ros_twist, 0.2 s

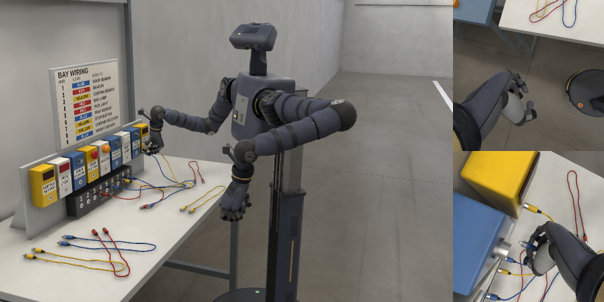R 445 -416 145, 57 23 -79, -55 -61 -57, 0, tips 15 38 104, 18 61 107, 7 45 62, -10 43 56, -22 42 51. L 310 491 210, -50 -21 -84, -84 -12 53, 11, tips 17 -29 107, 18 -65 107, 7 -44 74, -10 -41 66, -21 -39 59. Base. Camera 797 1677 803, -33 -90 -29, -94 34 2

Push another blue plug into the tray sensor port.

right_twist: {linear: {x: 0.013, y: -0.009, z: -0.008}, angular: {x: -0.06, y: -0.08, z: 0.00}}
right_gripper: {position: 0.000}
right_thumb: {thumb_x: 0.000, thumb_y: 0.000, thumb_z: 0.000}
right_index: {index_x: 0.000, index_y: 0.000, index_z: 0.000}
right_middle: {middle_x: 0.000, middle_y: 0.000, middle_z: 0.000}
right_ring: {ring_x: 0.000, ring_y: 0.000, ring_z: 0.000}
right_little: {little_x: 0.000, little_y: 0.000, little_z: 0.000}
left_twist: {linear: {x: 0.000, y: 0.000, z: 0.000}, angular: {x: 0.00, y: 0.00, z: 0.00}}
left_gripper: {position: 0.011}
left_thumb: {thumb_x: 0.000, thumb_y: 0.000, thumb_z: 0.000}
left_index: {index_x: 0.000, index_y: 0.000, index_z: 0.000}
left_middle: {middle_x: 0.000, middle_y: 0.000, middle_z: 0.000}
left_ring: {ring_x: 0.000, ring_y: 0.000, ring_z: 0.000}
left_little: {little_x: 0.000, little_y: 0.000, little_z: 0.000}
cmd_vel: {linear: {x: 0.000, y: 0.000}, angular: {z: 0.00}}
